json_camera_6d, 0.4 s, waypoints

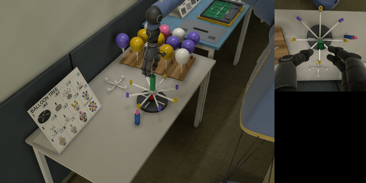R 83 -123 1861, -1 76 65, -57 53 -63, 44, tips 0 -33 176, 15 33 178, -15 33 178. Base. Camera 2138, -1 -74 -67
{"arm": {"position": [0.083, -0.123, 1.861], "rotation": [0.825, 0.374, -0.424, -0.565, 0.533, -0.630], "gripper": 0.044, "thumb": [0.000, -0.033, 0.176], "index": [0.015, 0.033, 0.178], "middle": [-0.015, 0.033, 0.178]}, "base": [0.000, 0.000, 0.000]}

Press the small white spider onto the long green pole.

{"arm": {"position": [-0.028, -0.111, 1.973], "rotation": [0.830, 0.369, -0.418, -0.558, 0.544, -0.627], "gripper": 0.044, "thumb": [0.000, -0.033, 0.176], "index": [0.015, 0.032, 0.178], "middle": [-0.015, 0.033, 0.178]}, "base": [0.000, 0.000, 0.000]}
